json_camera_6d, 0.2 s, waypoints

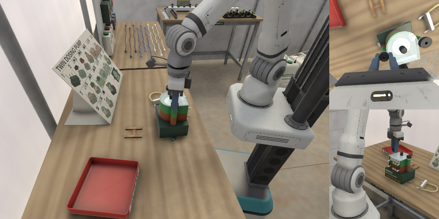R 37 -21 669, -4 77 64, 13 -63 76, 26. Base. Camera 575, 3 -77 -64
{"arm": {"position": [0.037, -0.021, 0.669], "rotation": [-0.991, -0.109, 0.073, 0.126, -0.633, 0.764], "gripper": 0.026}, "base": [0.000, 0.000, 0.000]}

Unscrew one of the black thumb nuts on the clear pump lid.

{"arm": {"position": [0.037, -0.020, 0.669], "rotation": [-0.925, 0.221, -0.309, -0.378, -0.608, 0.698], "gripper": 0.017}, "base": [0.000, 0.000, 0.000]}
